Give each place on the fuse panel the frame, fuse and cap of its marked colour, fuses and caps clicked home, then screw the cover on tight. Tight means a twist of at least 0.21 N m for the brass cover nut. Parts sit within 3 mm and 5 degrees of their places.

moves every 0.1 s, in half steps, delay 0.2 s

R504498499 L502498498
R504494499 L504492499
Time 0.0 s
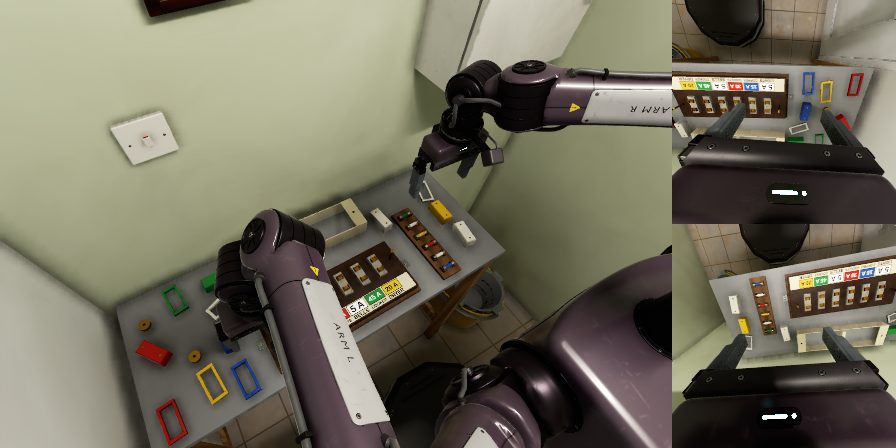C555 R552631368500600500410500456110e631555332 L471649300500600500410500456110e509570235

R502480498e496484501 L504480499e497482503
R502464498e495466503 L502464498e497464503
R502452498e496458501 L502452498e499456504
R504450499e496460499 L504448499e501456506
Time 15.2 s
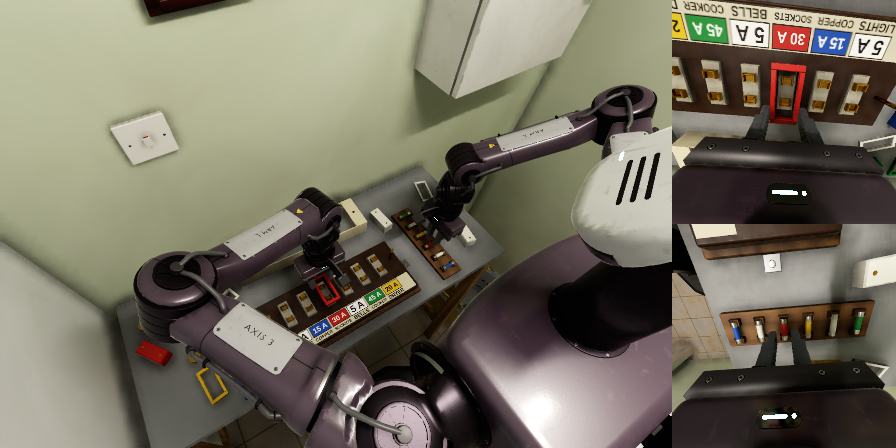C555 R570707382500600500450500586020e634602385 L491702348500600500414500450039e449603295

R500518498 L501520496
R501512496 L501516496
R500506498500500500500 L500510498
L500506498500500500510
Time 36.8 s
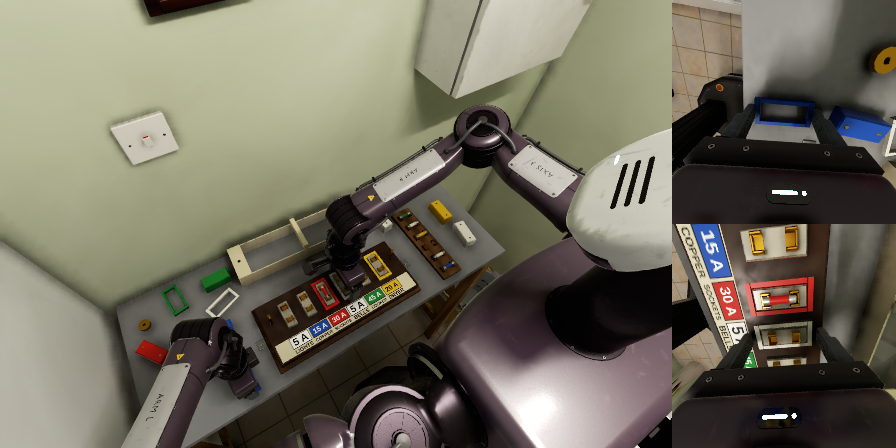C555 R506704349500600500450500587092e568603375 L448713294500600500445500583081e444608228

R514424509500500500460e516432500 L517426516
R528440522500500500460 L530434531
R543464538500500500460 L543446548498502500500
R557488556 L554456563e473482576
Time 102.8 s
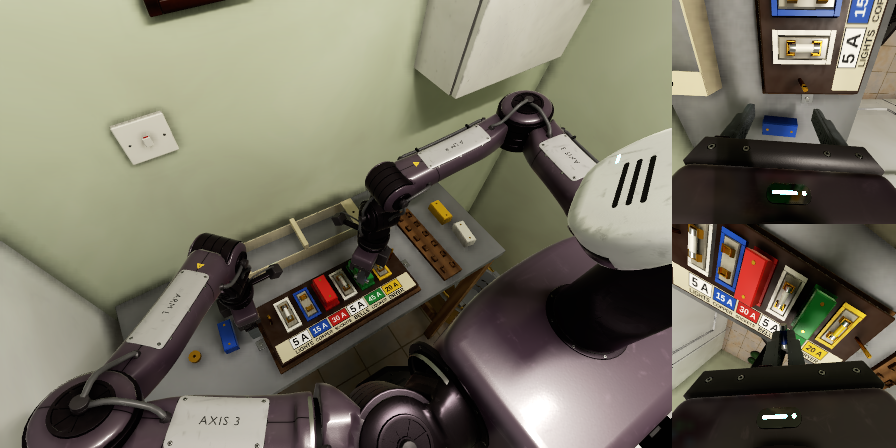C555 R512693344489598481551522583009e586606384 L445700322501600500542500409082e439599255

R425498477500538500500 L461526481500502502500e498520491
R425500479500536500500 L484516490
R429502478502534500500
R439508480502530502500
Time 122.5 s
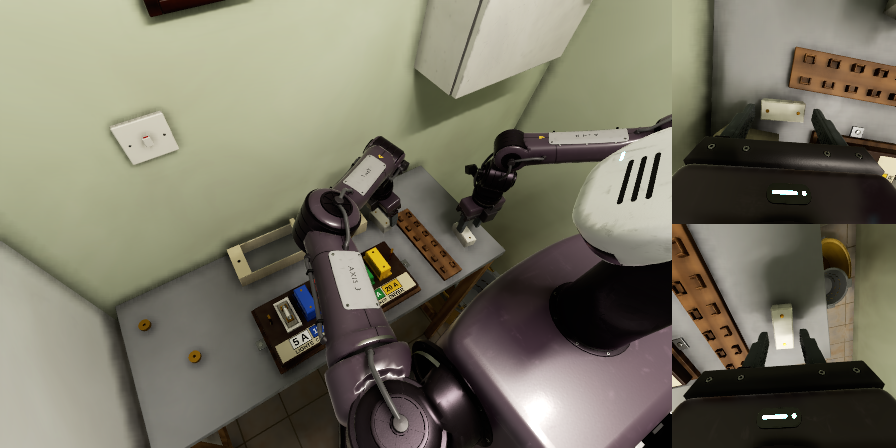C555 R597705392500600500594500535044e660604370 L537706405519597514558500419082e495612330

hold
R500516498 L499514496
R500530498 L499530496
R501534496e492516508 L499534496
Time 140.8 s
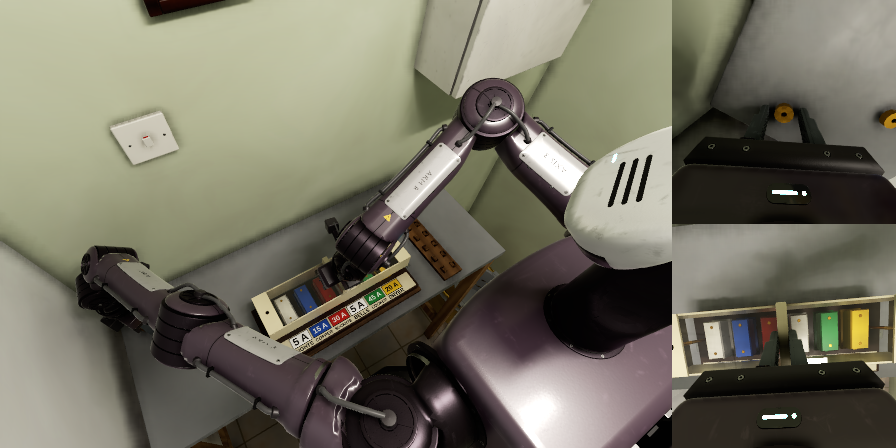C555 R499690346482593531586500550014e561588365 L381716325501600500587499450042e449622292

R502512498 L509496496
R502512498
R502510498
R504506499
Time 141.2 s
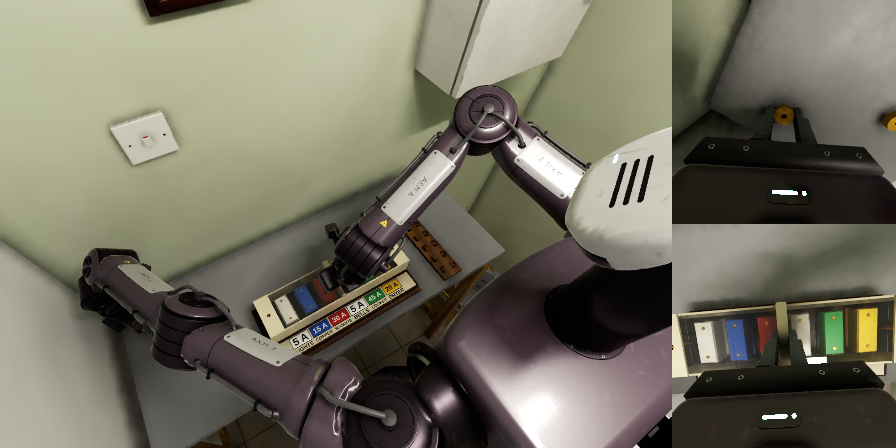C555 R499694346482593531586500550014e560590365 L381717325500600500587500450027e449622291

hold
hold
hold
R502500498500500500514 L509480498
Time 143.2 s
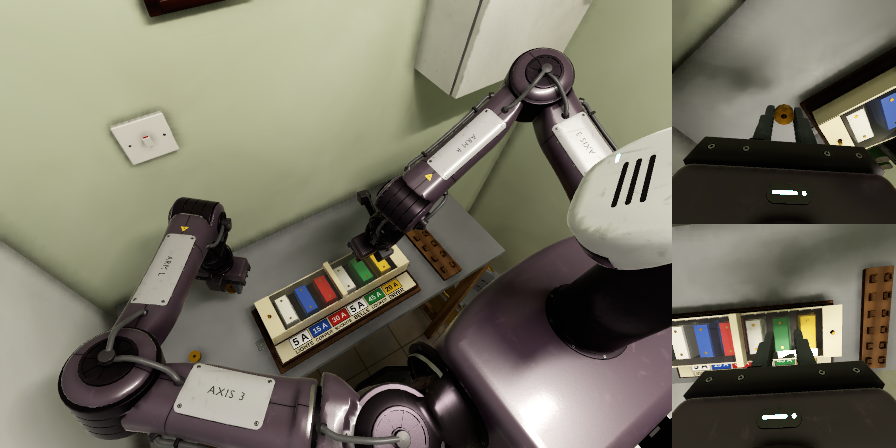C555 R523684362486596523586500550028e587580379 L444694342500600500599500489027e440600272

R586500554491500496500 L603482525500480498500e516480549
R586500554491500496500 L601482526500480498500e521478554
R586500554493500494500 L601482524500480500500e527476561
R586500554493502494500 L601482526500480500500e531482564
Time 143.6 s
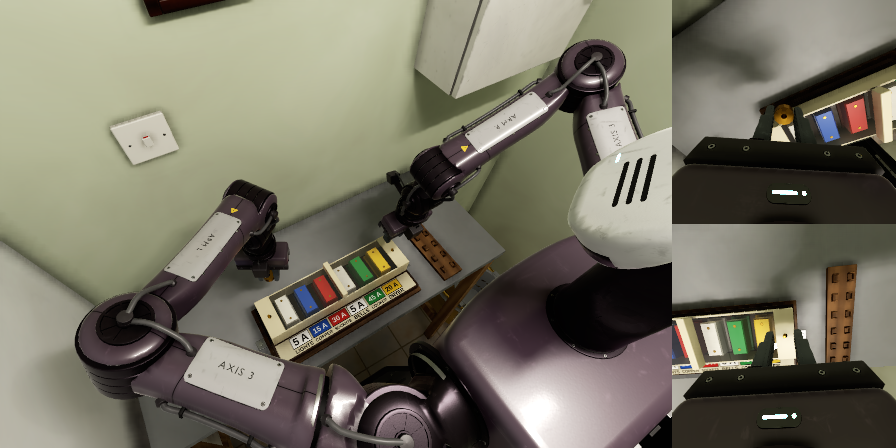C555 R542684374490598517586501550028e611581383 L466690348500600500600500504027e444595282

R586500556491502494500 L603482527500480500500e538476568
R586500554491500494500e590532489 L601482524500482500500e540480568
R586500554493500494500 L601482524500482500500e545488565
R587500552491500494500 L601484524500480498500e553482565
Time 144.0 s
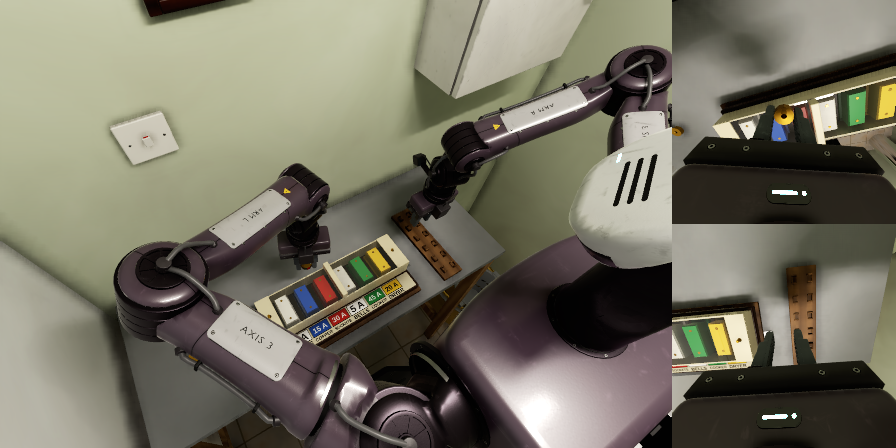C555 R561684387494599510587500550028e632584382 L488686354499600500598501518027e452590296

R585498553491500494500 L599482526500480498500e560482564
R585500553493500494500 L597482523500480500500
R579502550493500494500 L599482524500480500500
R561508538495500495500 L599482524500482500500e572484553
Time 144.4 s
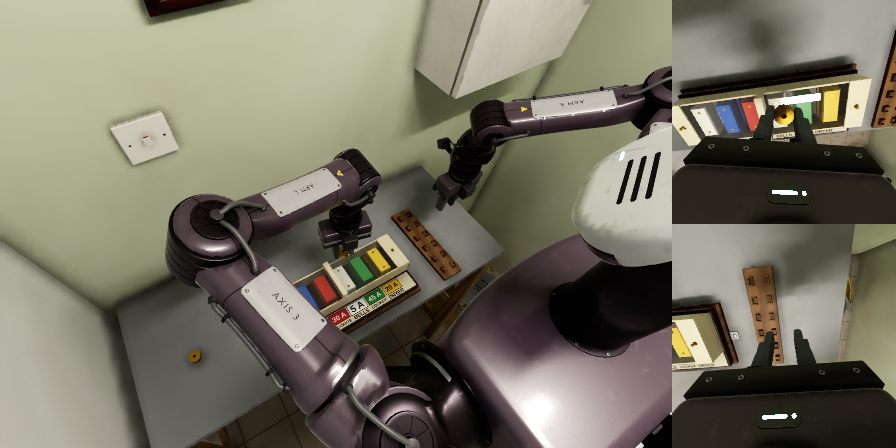C555 R580685399497600503587500550028e647589376 L511683360500600500594500533027e464587310

R540514523497500497500 L595486523500482498500e578480548
R519508508 L582492520502484498500
R504500501 L568504515502486500500
R497498497 L547518508500490500500
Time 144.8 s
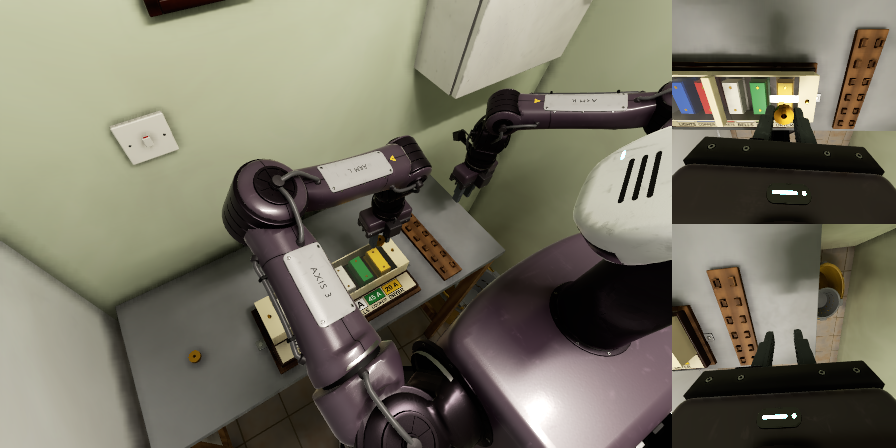C555 R590687406499600500587501550028e652591374 L532680366500600500589500545027e479585320

L527528506500494498500
L512528503
L504520499
L501508496
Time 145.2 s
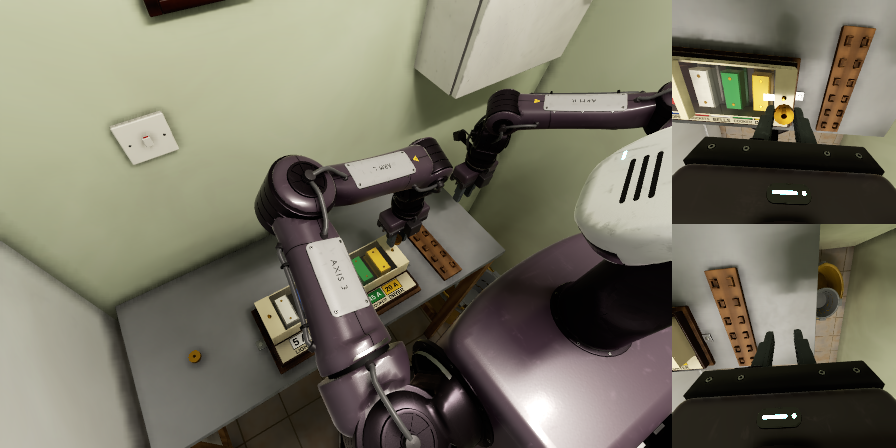C555 R590687406500600500587500550028e651591375 L539686368500600500587500550027e485589324

hold
hold
hold
hold
hold
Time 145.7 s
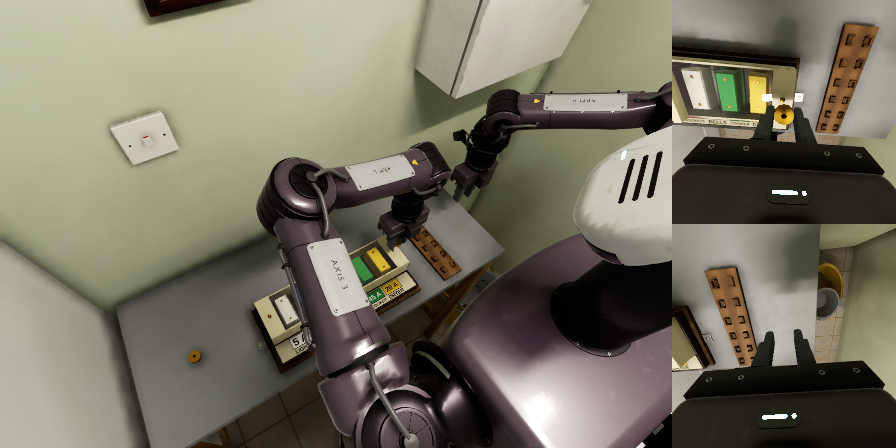C555 R590687406500600500587500550028e651591375 L540687368500600500587500550027e485590325

L498500498
R499498496 L495500497
R497498495 L492500498
hold
L497500497
hold
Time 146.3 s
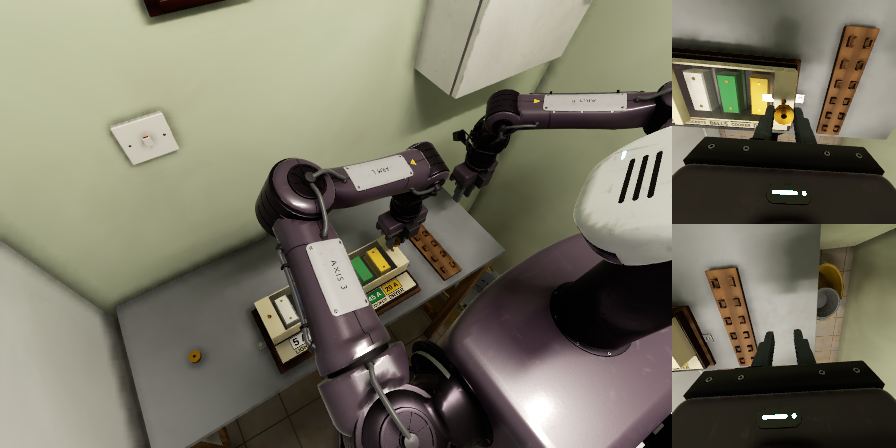C555 R589687406500600500587500550028e651591375 L539687368500600500587500550027e485590324

R499498496
hold
L499504496
L499516496
L498522498
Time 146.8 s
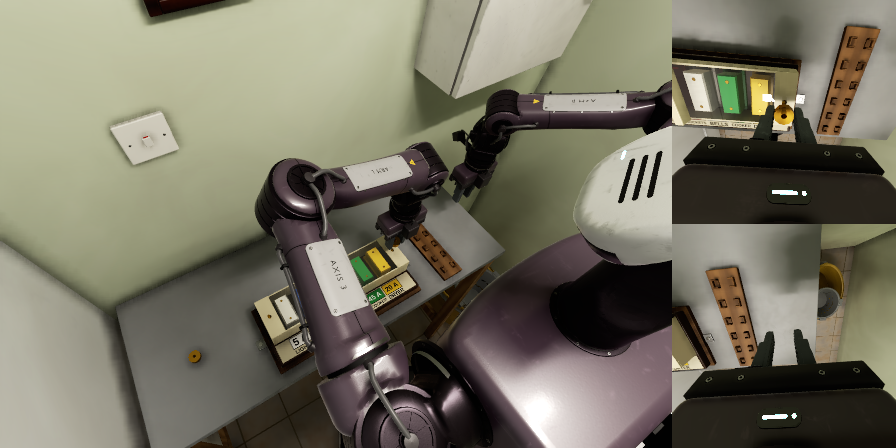C555 R589687406500600500587500550028e651591375 L539688368500600500587500550027e485591324

L498522498
L501518496
L501512496
L498510498
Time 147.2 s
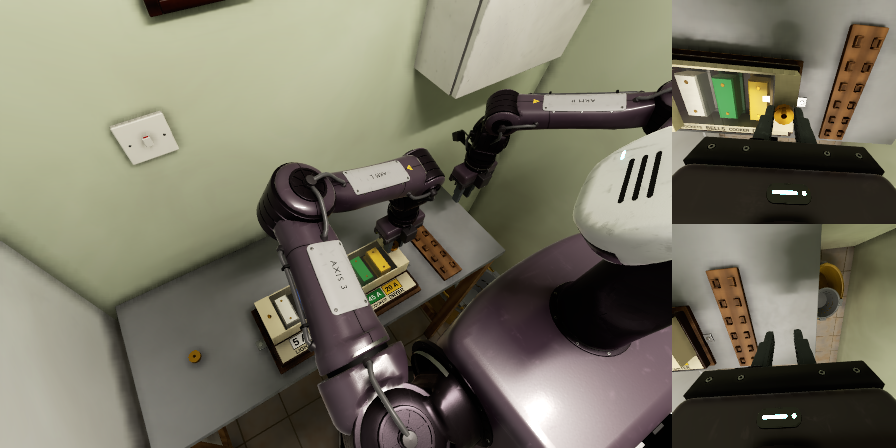C555 R589687406500600500587500550028e651591375 L539693368500600500587500550027e485594325

L498510498
hold
hold
L498500498500500500513
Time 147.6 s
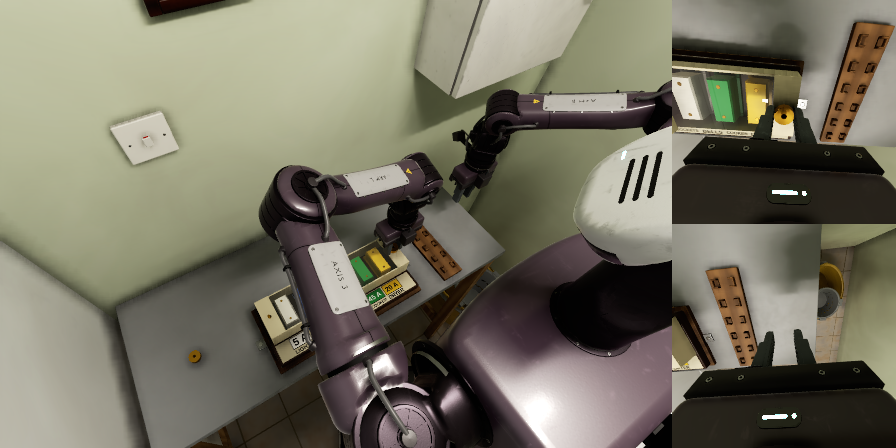C555 R589687406500600500587500550028e651591375 L539695368500600500587500550027e485595326

hold
hold
hold
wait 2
R498496498500500500514 L501498496
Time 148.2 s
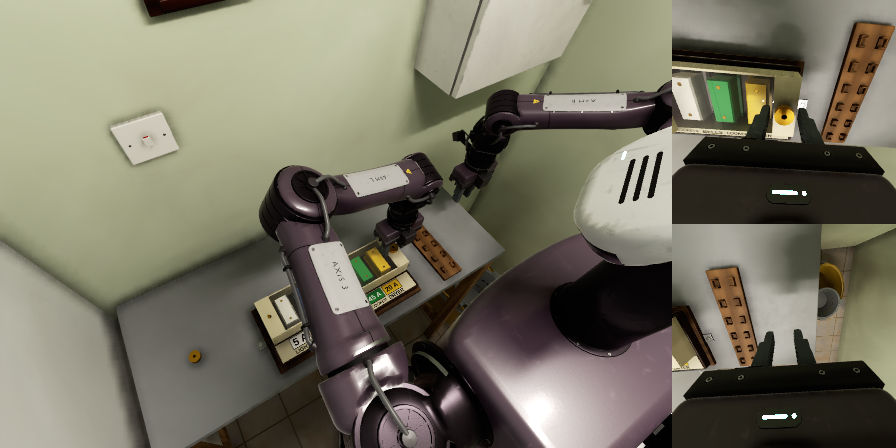C555 R589687406500600500587500550028e651591375 L538695368500600500587500550040e486595326

R493496492500498500500
R485496484500494500500
R465496472500484500500 L499488496
R445496459500476500500 L497472495500500500503
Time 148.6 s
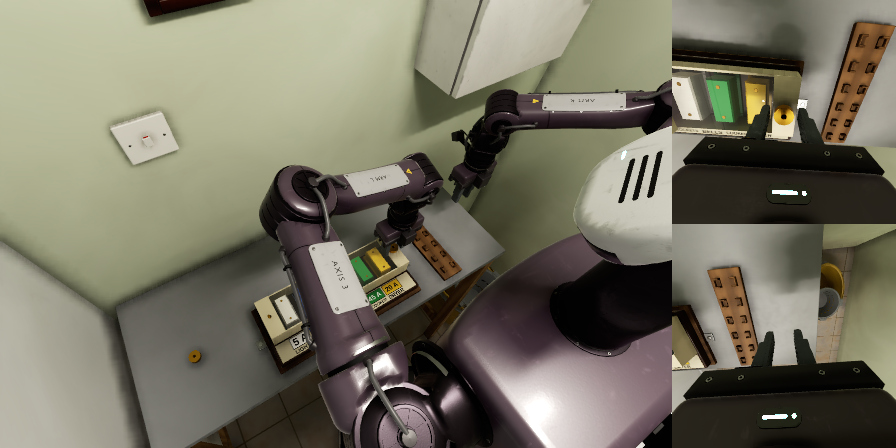C555 R588687404500600500586500552041e650590375 L539695368500600500587500550040e486595326

R430494446502470500500 L484456490500496500500
R421494440502466500500 L469450483500492500500
R416494434500464500500e423476524 L451460473502488500500
R414494434500462500500 L430478462500484500500e445484463
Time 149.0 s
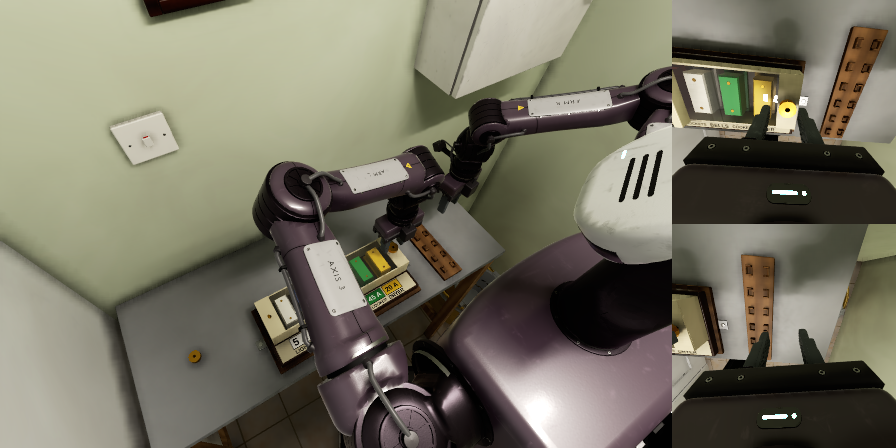C555 R573686394500600501572500569042e640587380 L535687367500600500585500553040e481590323

R416494436500462500500 L416492455500480500500e433490452
R416494436500462500500 L408502451500478500500e428498445
R418494437500464500500 L405508448500476500500
R418494437500464500500 L405510446500476500500
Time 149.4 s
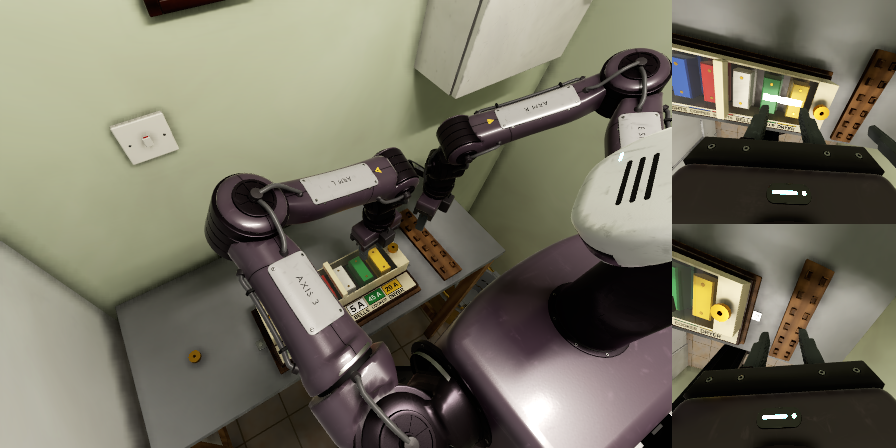C555 R554685380500600501549500587042e621583384 L518685358500600500577500564043e466588312

R432502446500470500500 L405510448500476500500
R451510461500478502500 L405508448498476500500
R474510478500488502500 L407508449498476502500e450506421
R493504492 L406508451500476502500e458504419
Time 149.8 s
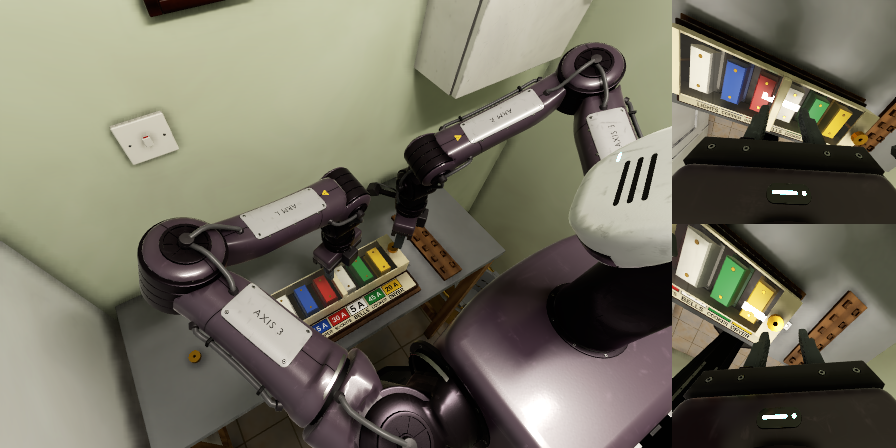C555 R539686368500600501527499596042e604582384 L496687346501600500563499578043e451590295

L406508451500478502500e463506416
L406508451500478500500e471510418
L406508451500476500500
L406508451500476502500
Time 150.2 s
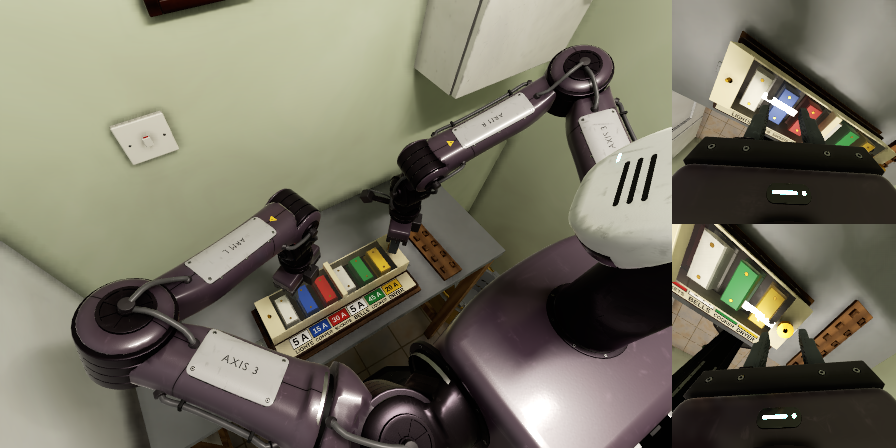C555 R538687368500600500526500597042e602583384 L475689335500600500548500588043e443591275

L404508450500476502500
L404508450500476500500
L406506451500476500500
L408506451500476502500e501514449
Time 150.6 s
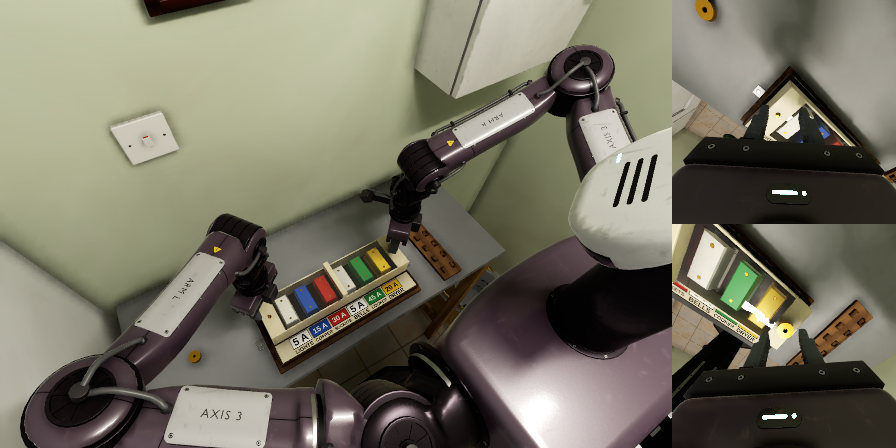C555 R538687368500600500526500597042e602583384 L453691324501600500531499595043e439596256

L408508451500476502500e503510458
L406508451500478502500e504510464
L412510454500478502500
L423514459500480500500
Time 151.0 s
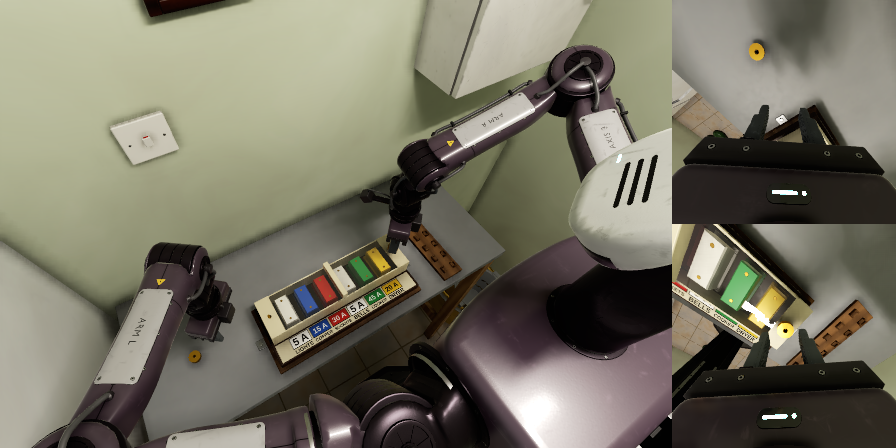C555 R538687368500600500526500597042e602583384 L432693313500600500513500599043e440599244

L442524467500484500500
L460534477500490502500
L478540489500494502500
L495540495e495518513
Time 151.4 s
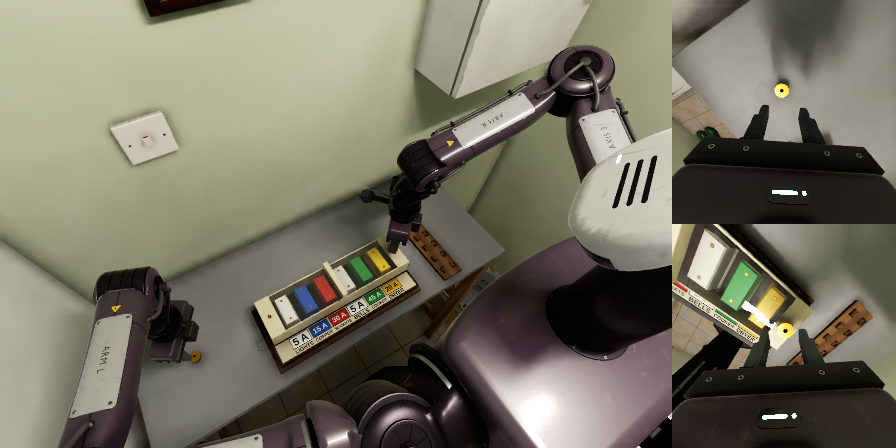C555 R538687368500600501526500597042e602583384 L417699306501600500501500600043e441602241

L502532498e497518514
L502522498e496512507
L502508500
hold
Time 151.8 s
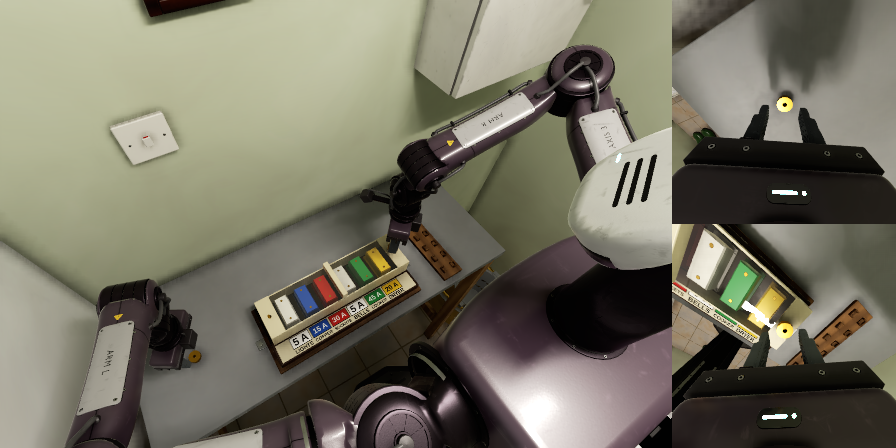C555 R538687368500600500526500597042e602583384 L416707305500600500500500600043e440605243

L504498501
hold
hold
R502500498
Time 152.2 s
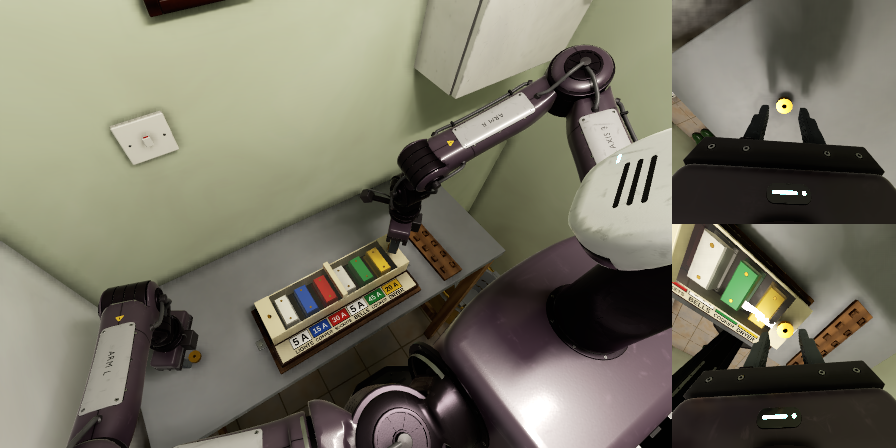C555 R538687368500600500526500597042e602583384 L416707306500600500500500600043e440605243

hold
hold
R506500501 L506496499
hold
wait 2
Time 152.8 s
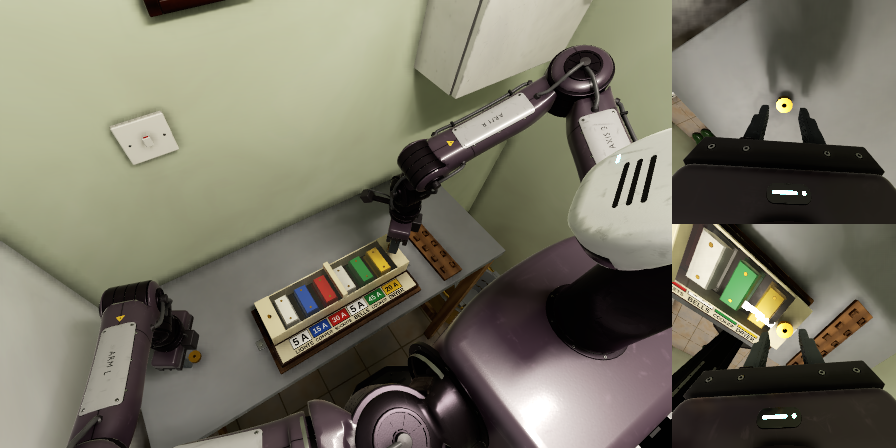C555 R538687368500600500526500597042e603583384 L417707306500600500500500600043e440605243

R504514499 L504516499
R504528501 L506532501
R502532500 L504536501
R502526500 L502530500
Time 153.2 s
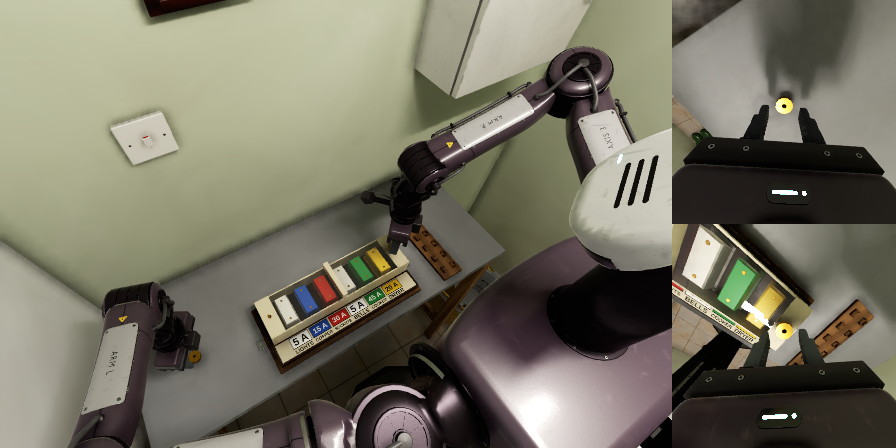C555 R539690368500600500526500597042e602585384 L417711306500600500500500600043e440606244

R504518499 L502522498
R504510499 L505512497
R502504498
L502498498
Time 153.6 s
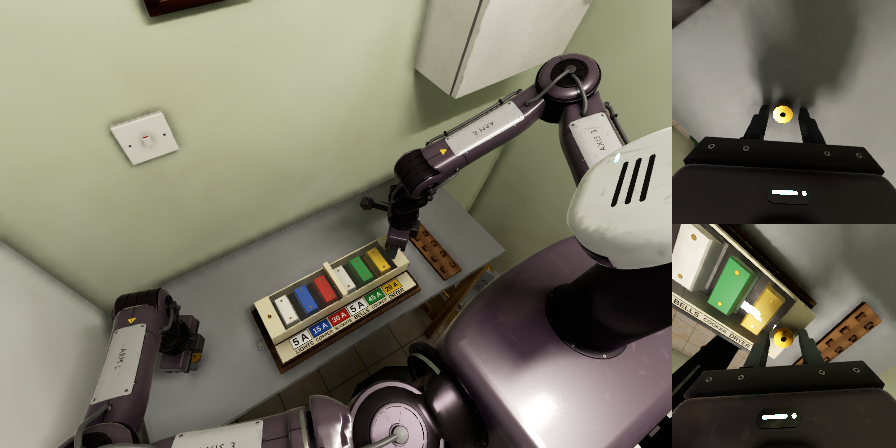C555 R539695368500600500526500597042e601587385 L417716306500600500500500600043e439607246

hold
R502500498500500500476 L502498500500500500475
hold
hold
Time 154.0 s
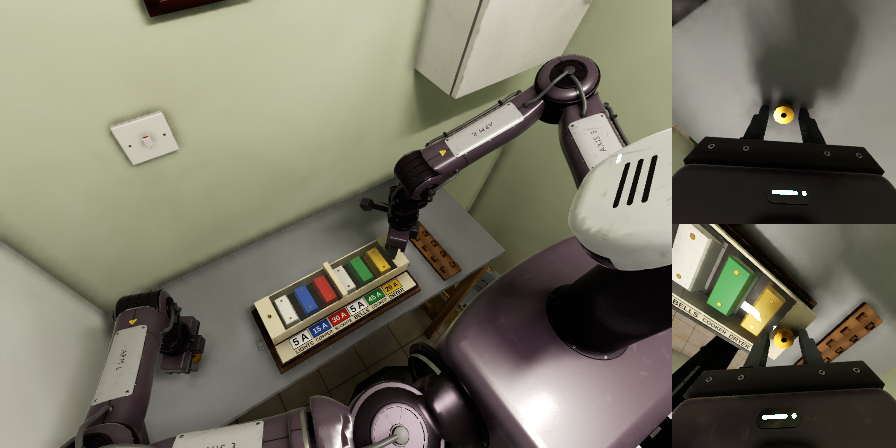C555 R538695368500600500526500597042e600588385 L417717306500600500500500600043e439607246

hold
hold
hold
hold
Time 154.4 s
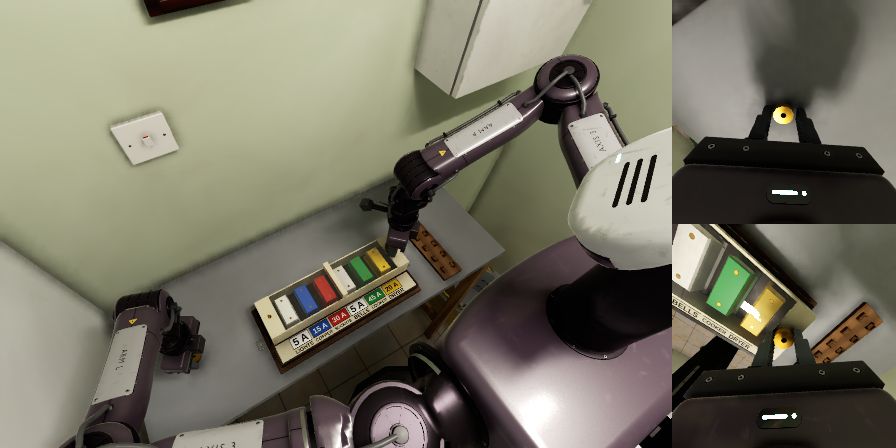C555 R538695368500600501526499597027e600588385 L417717306500600500500500600027e439607246

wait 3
L514474503500496502500
L529450508500492500500
L553440518500484500500
L572442526500476500500
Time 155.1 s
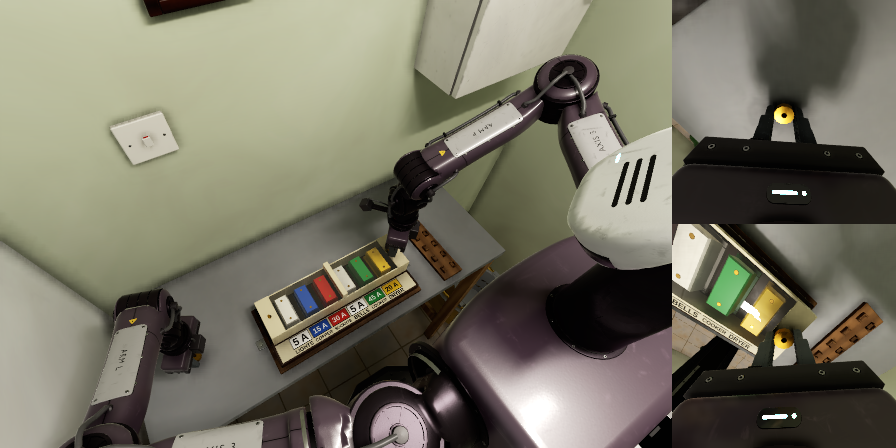C555 R538695368500600500526499597027e600588385 L419713307500600500498500600026e440606244

L583444531500474500500
L587446531500472500500e499484524
L589448534500470500500e497480534
L589448534500470498500
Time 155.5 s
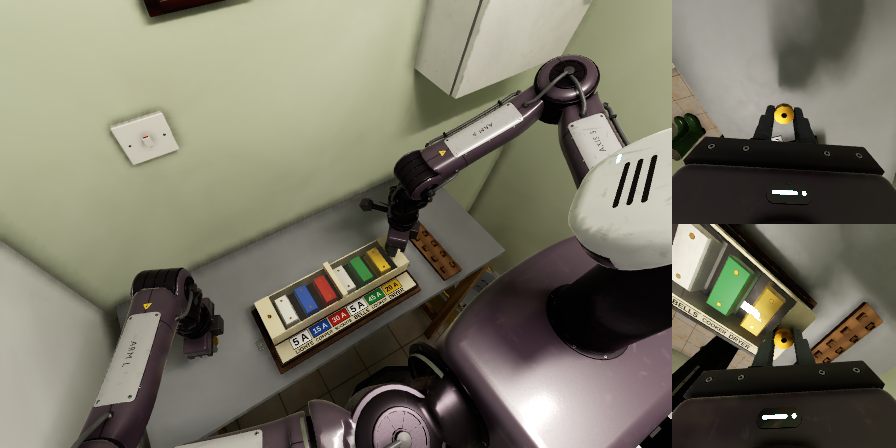C555 R538695368500600501526499597027e600588385 L435701313499600500480500598026e440604244

L591448532500472498500
L585452531500472500500e499472551
L566472525498478500500e499470549
L546490516498484498500e500484537
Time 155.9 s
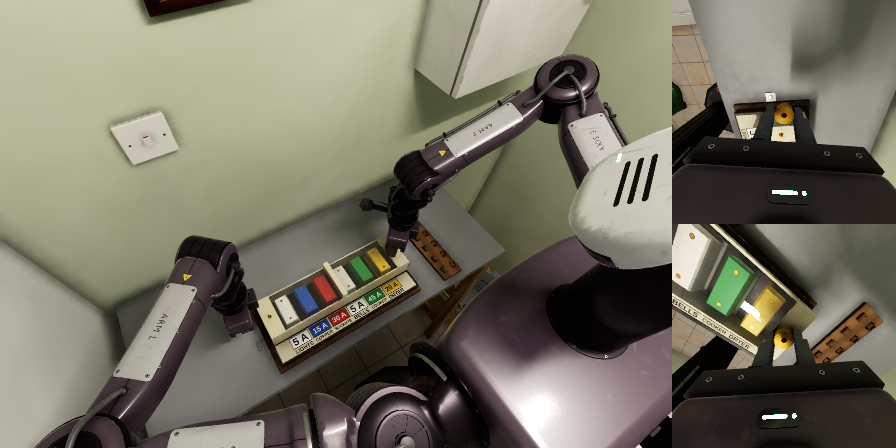C555 R538695368500600501526499597027e600588385 L454689320499600501459499591026e439599252

L525498506
hold
hold
hold
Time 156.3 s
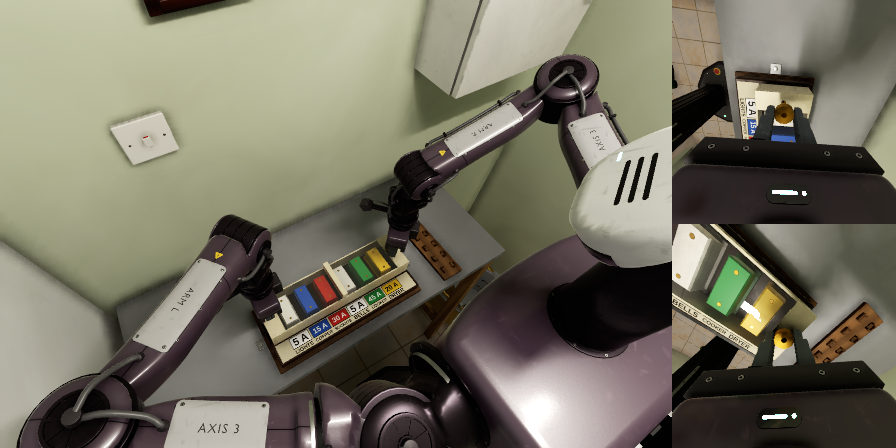C555 R538695368500600501526499597027e600588385 L462687323500600500450500587026e439597257

hold
L502508500
L504520501
L504522499
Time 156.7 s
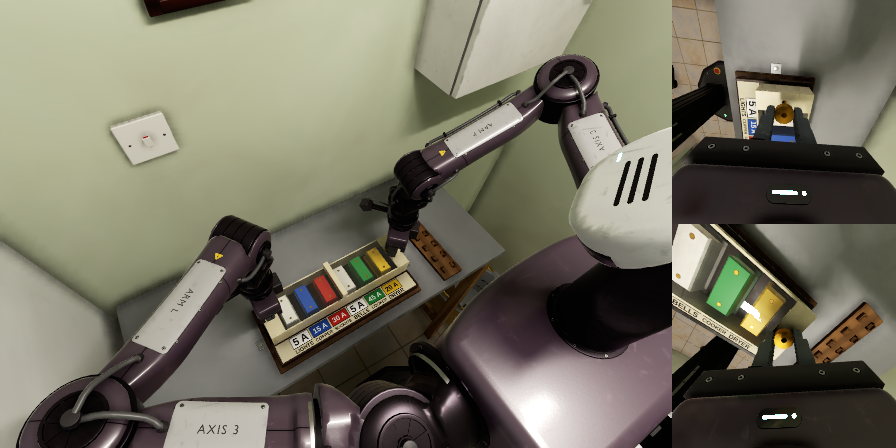C555 R538695368500600501526499597027e600588385 L462688323500600500450500587026e439597257

L502520498
L502516498
L502512498
L502508498
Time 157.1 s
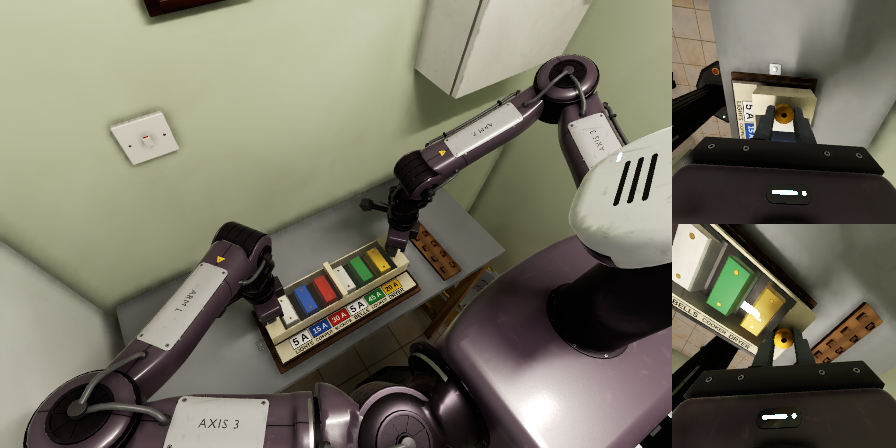C555 R538695368500600501526499597027e600588385 L462693324500600500450500587026e439599258

L502506498
hold
L502500498
hold
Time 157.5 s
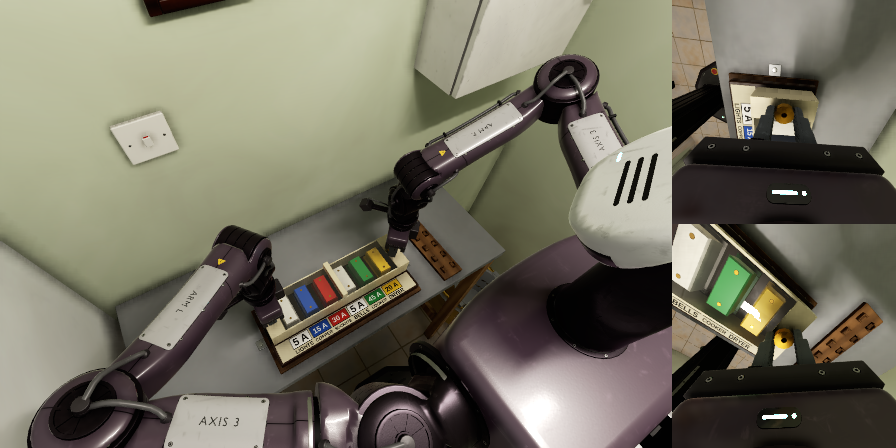C555 R538695368500600501526499597027e600588385 L462695324500600500450500587026e439600258

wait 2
R502500498 L502500498500506502500
L502500498500542502500
R502500498500506500500 L502498498500580500500e501490506
R502500498500544500500 L502498498500596500500
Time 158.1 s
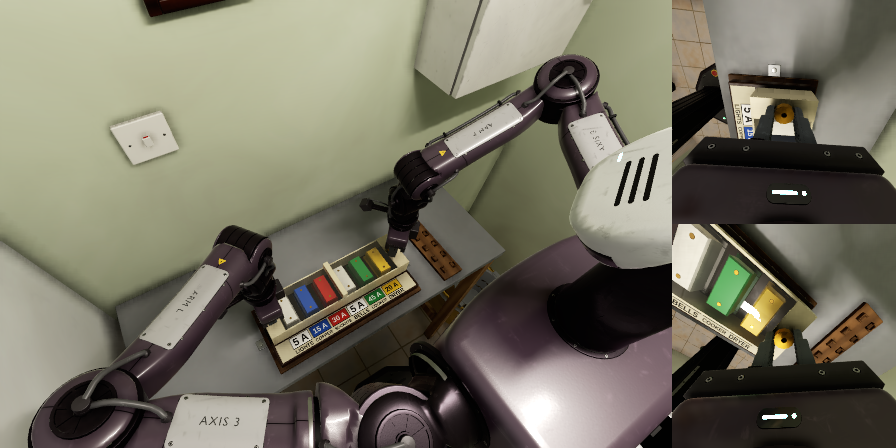C555 R538695368500600501526499597027e600588385 L462695324500600500462500593026e439600259

R502500498500586500500e507518506 L502498498500598500500
R502500498500604502500 L502498500500598500500e501490506
R502500498500608502500 L502498500500600500500
R502500498500608500500 L502498500500600500500
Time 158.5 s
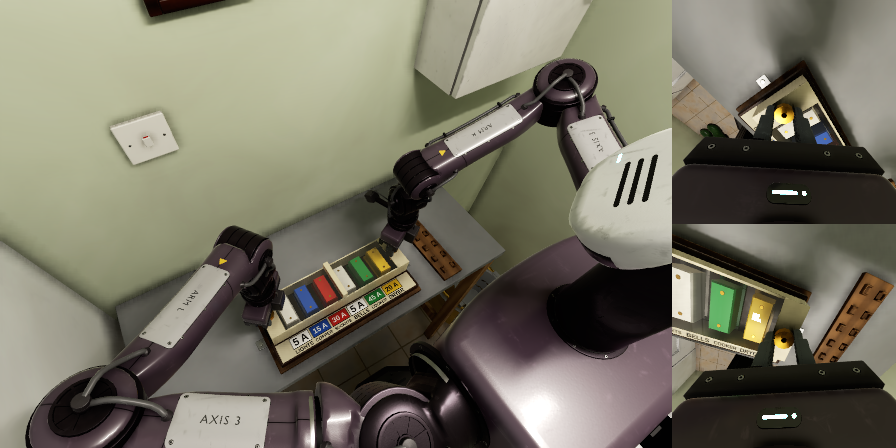C555 R538695368500600501572500569027e602591386 L462695323500600500535500594026e439598259

R502500498500608500500e505522505 L504498501500598500500e502490511
R502500498500608502500 L504498501500598500500
R504500499500608502500 L503498503502600500500
R504500499500608502500e502508500 L503498503502600500500e502488509
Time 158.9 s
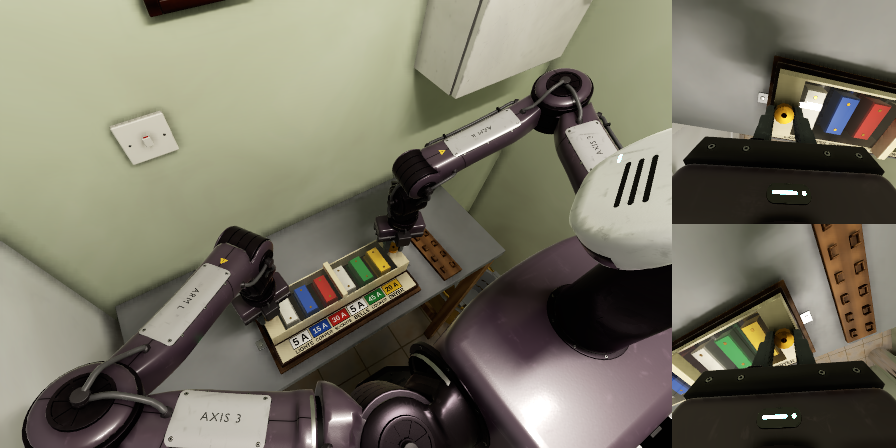C555 R538695368500600501600500494027e603596387 L462695323500600500590500544026e440596260

R504500499500608500500e496494499 L505498503500598500500
R504500499500608500500 L505498503500598500500e499500504
R504500499500608500500e496496499 L505498503500600500500
R504500499500606502500 L506498501500600500500
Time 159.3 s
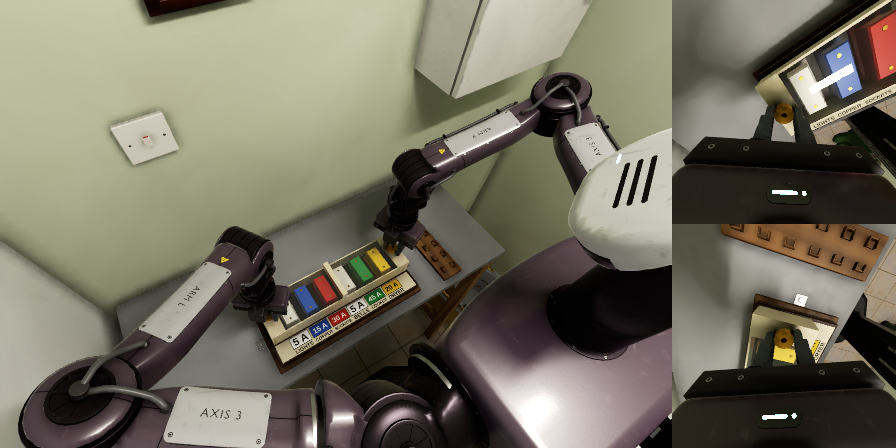C555 R538695368500600500563500422027e604598387 L461695323500600500595500470026e440594260

R504500499500606502500e500512500 L508498502500598498500
R504500499500608500500e492496498 L508498502500598498500
R504500499500608500500 L508498502500600498500e498510502
R504500499500608500500 L508498502500600498500
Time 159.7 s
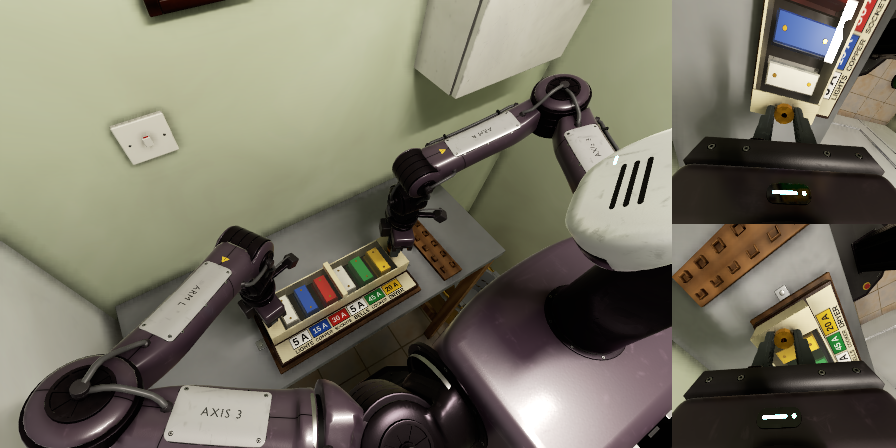C555 R538695368500600500486500401027e604597387 L461695323499600500549500413026e440593261

R504500499500600500510e500518502 L508498500500592498510
R504498499500562500509 L508498500500558498500
L508496500
hold
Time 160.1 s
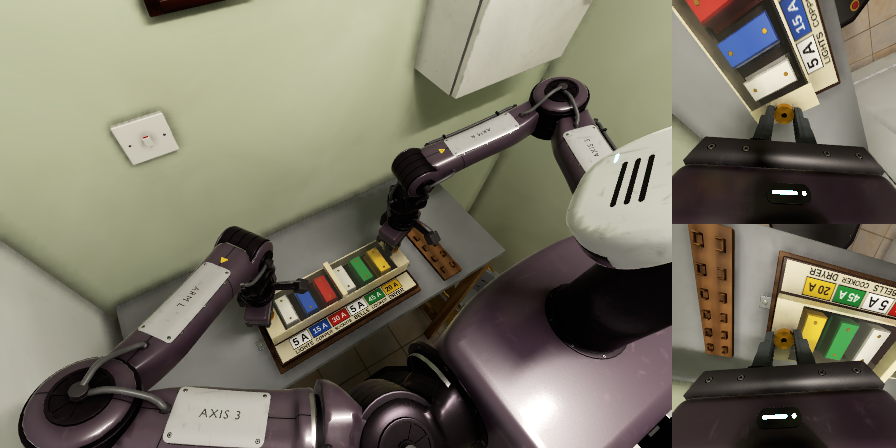C555 R538695368500600500427500432027e604600388 L461695323499600500488500401026e440594260

R504498499500494502500 L508496500500492500500
R502498498500456502500 L504498499500454500500
R500498500500414500500 L502500498500414498500
R500498500500396500500e489476495 L500500498500396500500
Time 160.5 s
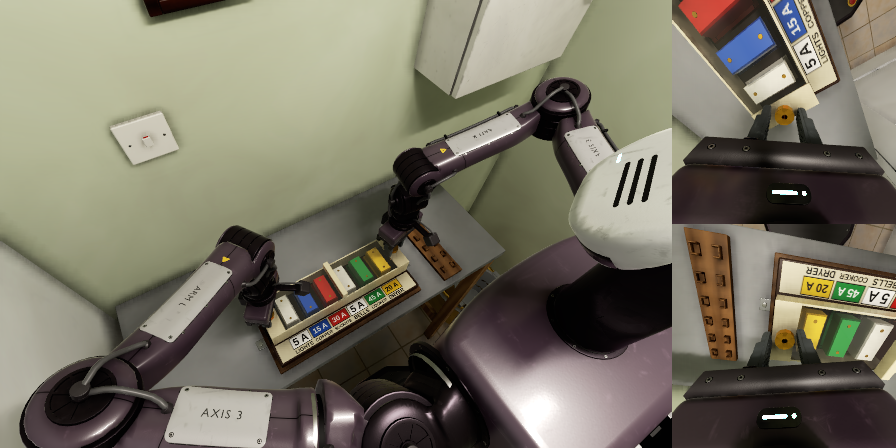C555 R539695368500600500437500423036e605599388 L462695324500600500502500400036e440595260

R500498498500394500500 L500498498500394500500
R502498498502394500500 L502498498500394500500e499506504
R504500499502394500500 L504498499500394500500
R504500499500394500500e487476493 L504498499500394500500
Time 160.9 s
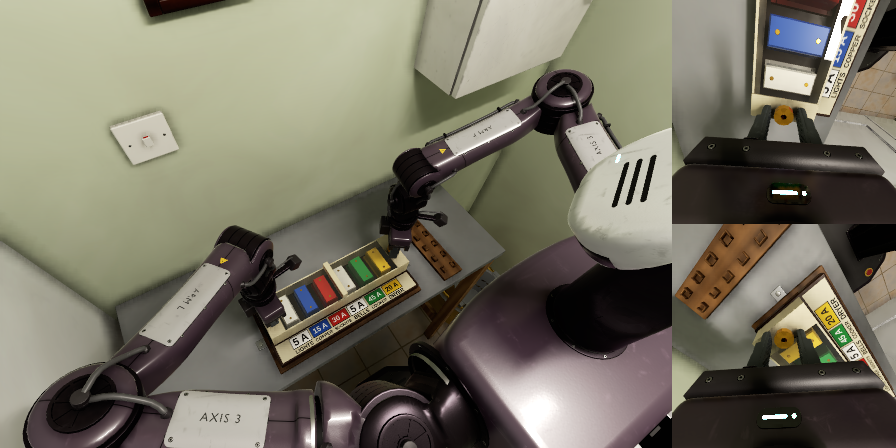C555 R538695368500600500512500401036e603594387 L462695323500600500573500432036e439597259

R504500499500394500500 L502498498500394500500
R502498500500392500500 L502498500500394500500e499504504
R502498498500394500500 L502498498500394500500
R502498498500394500500 L502498498500392502500
